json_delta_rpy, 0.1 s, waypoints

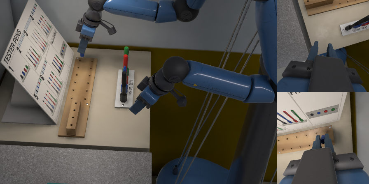R 585 -217 942, 30 1 -95, -2 -100 -2, 15. L 354 164 1004, 45 -22 -87, -43 -90 0, 30. Base. Camera 358 1171 1943, 0 -75 -66, -100 -4 5

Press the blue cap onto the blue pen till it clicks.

{"right": {"position": {"x": -44.8, "y": 38.9, "z": 38.6}, "rotation": {"roll": 5.3, "pitch": -9.9, "yaw": -6.9}, "grip": 0.00}, "left": {"position": {"x": -0.7, "y": 0.2, "z": 0.3}}, "base": {"forward": -0.5, "left": -0.4, "turn_left": 0.0}}
